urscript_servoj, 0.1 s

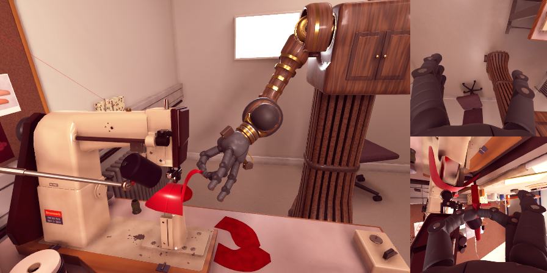R joints 13 28 96 -18 -70 -37, 637 -556 1027, 56 -66 -50, 76 65 0, 0, tips 0 -11 128, 23 78 145, 0 4 131, -23 78 145. L joints -10 141 121 -47 57 -68, 435 370 1233, 0 0 -100, 0 -100 0, 126, tips 0 76 145, 23 -74 147, 0 -74 147, -23 -74 147. Torso joints 852. Camera 1101 -434 1326, -90 -21 -38, -21 98 -4
servoj([0.2274, 0.4864, 1.6743, -0.3193, -1.2174, -0.6406]) # right
rq_move(255) # right
set_thumb([0.000, -0.011, 0.128]) # right
set_index([0.023, 0.078, 0.145]) # right
set_middle([0.000, 0.004, 0.131]) # right
set_ring([-0.023, 0.078, 0.145]) # right
servoj([-0.1744, 2.4588, 2.1046, -0.8284, 1.0024, -1.1797]) # left
rq_move(0) # left
set_thumb([0.000, 0.076, 0.145]) # left
set_index([0.023, -0.074, 0.147]) # left
set_middle([0.000, -0.074, 0.147]) # left
set_ring([-0.023, -0.074, 0.147]) # left
set_torso([0.852])

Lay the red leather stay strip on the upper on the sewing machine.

servoj([0.1766, 0.5622, 1.6763, -0.2223, -1.1796, -0.6310]) # right
set_thumb([0.000, -0.005, 0.126]) # right
set_middle([0.000, -0.007, 0.124]) # right
servoj([-0.1731, 2.4565, 2.1053, -0.8308, 1.0039, -1.1786]) # left
